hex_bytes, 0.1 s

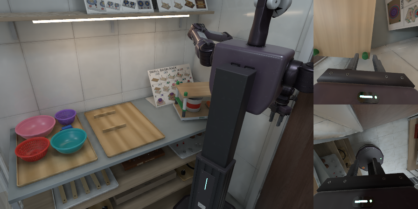R 710 662 1036, 0 100 0, 35 0 -94, 42. L 485 564 1539, 0 100 0, -16 0 99, 42. Base. Camera 823, 1 48 88, 100 -2 0

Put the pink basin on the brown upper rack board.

7EF7FE7F98008008009E38137FE7F98008008009DF6FD855877
